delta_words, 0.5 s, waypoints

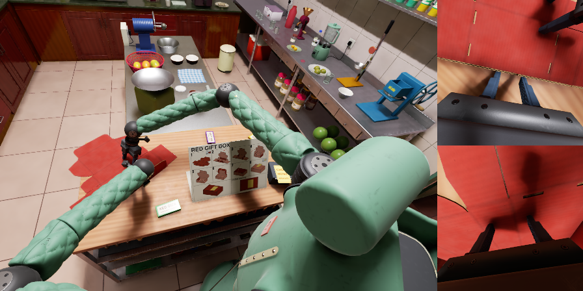R -373 989 697, -21 94 -27, 78 0 -62, 70. L -273 944 537, -28 94 22, 62 0 78, 40. Base. Camera 1006, 10 75 66, 99 -13 0

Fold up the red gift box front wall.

R right 3 down 13 near 2 tipaway 0 open 1 L left 28 down 13 away 23 tipnear 3 tipright 5 B500500500
